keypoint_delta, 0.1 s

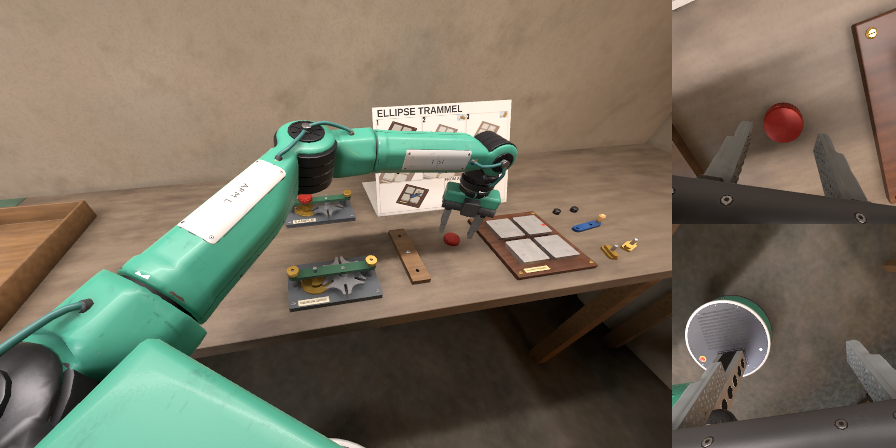R 525 72 -6, 0 100 0, 91 0 -41, 110. L 306 439 474, -1 100 -1, 94 1 -35, 57. Base. Head 24 41. Camera 1332, 0 66 75, 100 0 0

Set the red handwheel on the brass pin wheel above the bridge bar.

R500500500500500500500500500 L500519500495501502504501499 B500500500 E500500
